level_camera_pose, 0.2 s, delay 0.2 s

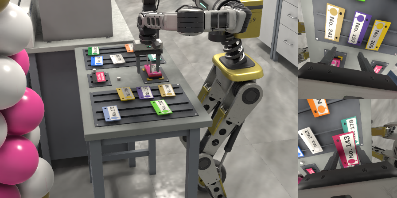R -5 668 1884, 0 100 1, 98 0 20, 55. L -12 681 1593, 0 100 1, -99 0 -17, 67. Base. Camera 765, -1 46 89, 100 1 0
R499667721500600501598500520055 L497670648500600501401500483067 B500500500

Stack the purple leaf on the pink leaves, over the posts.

R500664698500600500598500519049 L494677630500600500401500484067
